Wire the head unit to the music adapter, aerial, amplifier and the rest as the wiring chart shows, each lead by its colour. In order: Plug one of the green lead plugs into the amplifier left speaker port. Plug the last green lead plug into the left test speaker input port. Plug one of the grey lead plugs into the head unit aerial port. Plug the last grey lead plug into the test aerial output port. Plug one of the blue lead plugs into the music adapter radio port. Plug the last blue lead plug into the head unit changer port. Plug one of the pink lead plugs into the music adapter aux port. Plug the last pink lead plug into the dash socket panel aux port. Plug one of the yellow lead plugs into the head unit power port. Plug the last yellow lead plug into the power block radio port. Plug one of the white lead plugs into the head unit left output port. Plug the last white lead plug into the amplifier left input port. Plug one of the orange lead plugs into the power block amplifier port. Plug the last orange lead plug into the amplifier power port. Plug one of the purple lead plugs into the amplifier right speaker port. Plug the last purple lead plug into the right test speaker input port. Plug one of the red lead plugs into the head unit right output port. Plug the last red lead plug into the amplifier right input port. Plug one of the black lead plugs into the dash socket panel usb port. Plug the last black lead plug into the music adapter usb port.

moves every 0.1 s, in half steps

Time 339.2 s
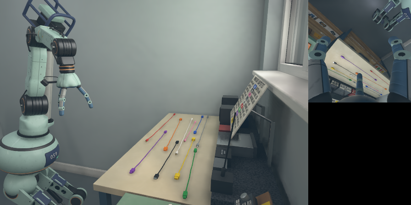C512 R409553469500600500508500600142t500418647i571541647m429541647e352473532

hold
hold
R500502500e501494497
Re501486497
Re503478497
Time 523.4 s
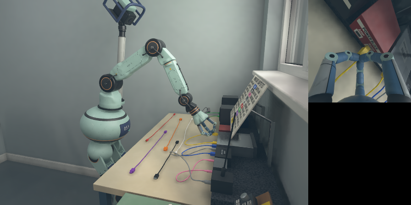C512 R580612536558578478498474403001t500491633i506503630m492506633e502488566

R502506496
R502504496
R505502497
R509502496t500507495i495498497m509494493
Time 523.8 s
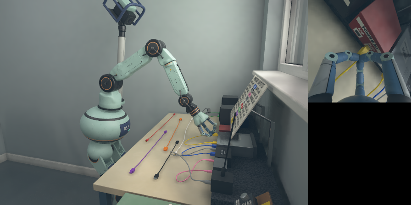C512 R580613535558578478498474403001t500491633i506503630m492506633e502489565

R512500497i494497496m509493492
R515496497t500508495m510493492
R517498496
R518500495
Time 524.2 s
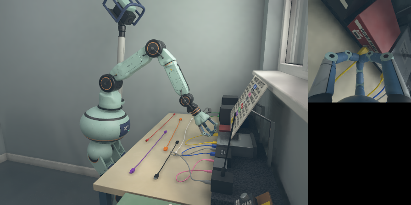C512 R581612535558579478498475403001t500491633i505503630m492505633e503489565

R520500494
R521502491
R521502491
R525502491
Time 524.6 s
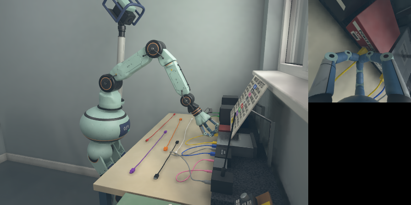C512 R582613535558579478498475403001t500491633i505503629m492505633e503490565

R503504498500500500500
R504502499
hold
R506500498
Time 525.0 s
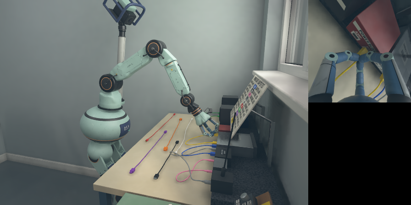C512 R582613535558579478498475403000t500491633i505503629m492505633e503490565

hold
hold
hold
R512500497
R517500493
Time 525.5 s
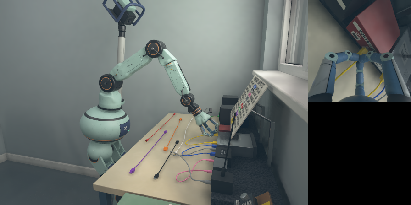C512 R582613535557579478498475403000t500491633i505503629m492505633e503490565

R512500497t500504496i498499498m506495494
R504500499499502498500t500498498i504502501m500499497
R500502500t500494500i508505503m495502499
Rt500494501i508505504m494503500
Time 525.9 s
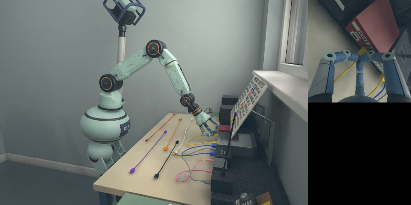C512 R582613535558579478498474403007t500487632i508505629m490506632e503490565

R497498502i508505504
R495496503t500499500i507505504m498501501
R491488504i504502502
R483476507501500502500
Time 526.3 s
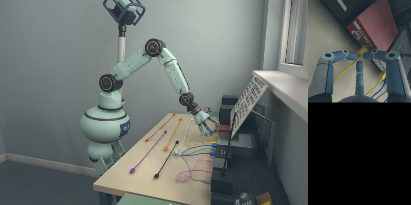C512 R580611536558579478497474403016t500485632i515509633m486508633e502488566

R467460512503506501500i499499500
R454450514503514498500
R442456503506528494500i498499499
R434468484506542491500
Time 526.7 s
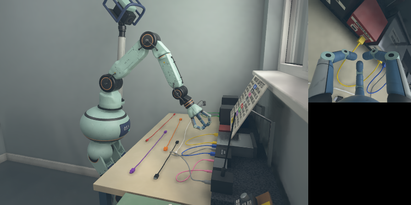C512 R569601537556578471481478404015t500485632i514508633m486508633e495478569

R432482470503552493500
R435492464501554497500
R438500464500554500500
R442500464498554501500
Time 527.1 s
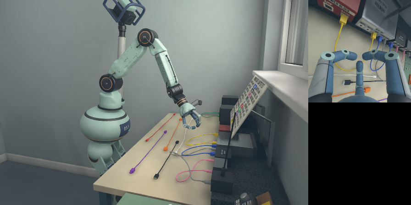C512 R555599528543577452445480419015t500485632i514508633m486508633e491474571

R442502464497556502500
R444504463496558505500
R444508463500560507500
R447512463503558508500
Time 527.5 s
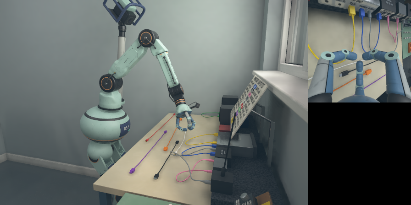C512 R542600520516577439417477449015t500485632i514508633m486508633e492475572

R449518462504558507500
R450526464507558507500
R453534466510556508500
R459540467510550508500
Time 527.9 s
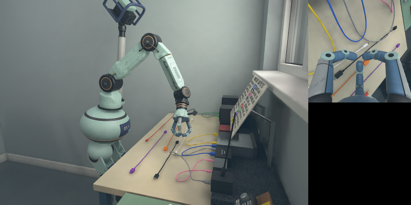C512 R530606512486581443404474487015t500485632i514508633m486508633e496480567

R467540476507532507500
R475534483504516507500
R486520490
hold
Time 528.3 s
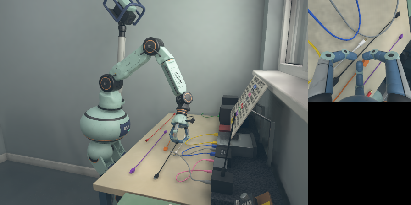C512 R525612509477582447404471497015t500485632i514508633m486508633e499487562

hold
hold
R498512487
R496524472
R494528466500502500500
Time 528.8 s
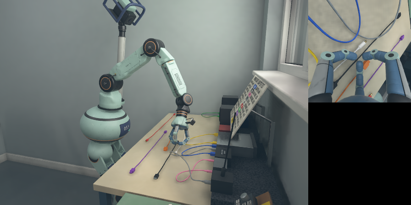C512 R525615506477582447404471497015t500485632i514508633m486508633e500489559

R495526467
R496524479
R497522488
R499518496
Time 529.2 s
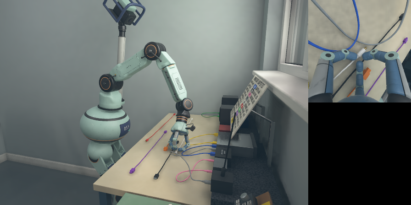C512 R524619501476582448404471498015t500485632i514508633m486508633e501494556

R500514500t500505500i496498500m504497500
R500508500
R499506498t500504500i496498500m503497500
R499506498t500504500i499500500m503497500
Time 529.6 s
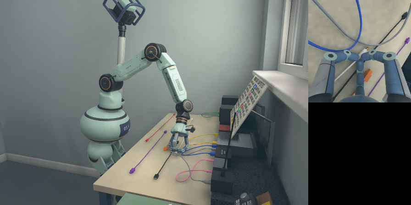C512 R524621501476582448404471498007t500489633i511506633m491507632e502495555

R499508498t500499500m503497500
Rt500501500i499499500m500499500
Rt500503497i495497497m503496497
Rt500504498i494497497
hold
R502504499499500498500t500504497i494496497m504496496
R500492500t500505497i494496497m505495496
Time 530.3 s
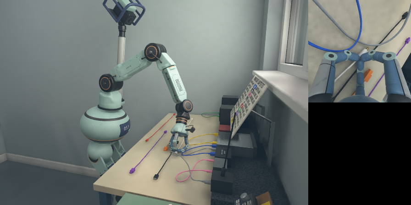C512 R524621501477582447404471498004t500490633i509505631m493507632e502495555

R498474501499498498500i494496497m505495495
R499456503498496497500t500506496i495497497m506494495
R504442507494492494500t500504498i499500500m504495497
R511438512491474497500m503496498
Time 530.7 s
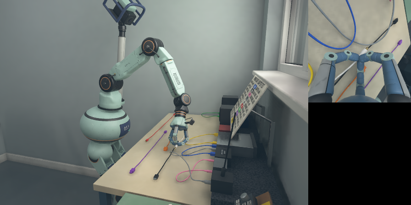C512 R525611502483581444404474493002t500490633i506503630m493507633e498487558

R515438516487456499500m503495497
R527452523487448499500i499500500
R537470531490446499500t500504497i498499499m505495496
R543484536493444500500t500505497i497499499m506495495
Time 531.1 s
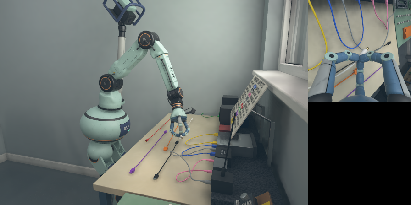C512 R532602507508576435414473458001t500491633i506503630m492506633e492477564

R546492537496444501500t500506496i496498498m507494494
R545498535498446501500i496498497m508494494
R547500534500446500500t500507496i495497497m509493493
R548500536502446499500t500507495i494497496
